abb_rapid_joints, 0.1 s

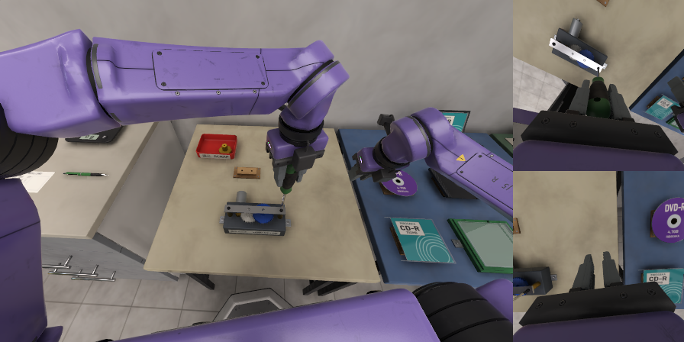R joints 157 96 39 137 47 114 11, 398 -334 152, 30 -3 -95, -9 -100 0, 20. L joints 133 -1 78 88 104 98 58, 359 -115 239, 1 1 -100, 13 -99 0, 33. Torso joints 666. Base. Head -8 52. Camera 124 -11 575, 61 -9 -79, -15 -99 0
T_ROB_R: MoveAbsJ [156.5,95.8,39.2,137.3,46.8,113.8,10.8], vmax, fine, tool0;
T_ROB_R: g_MoveTo 19.7;
T_ROB_L: MoveAbsJ [133.3,-1.3,77.9,87.9,103.7,98.5,58.3], vmax, fine, tool0;
T_ROB_L: g_MoveTo 33.4;
Set_torso [666.2];
Set_base [0.0,0.0,0.0];
Set_head [-8.4,52.0];

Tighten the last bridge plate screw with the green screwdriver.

T_ROB_R: MoveAbsJ [156.5,95.7,39.2,137.3,46.8,113.8,10.8], vmax, fine, tool0;
T_ROB_L: MoveAbsJ [131.3,-1.1,79.5,88.0,101.1,99.5,26.7], vmax, fine, tool0;
T_ROB_L: g_MoveTo 0.5;
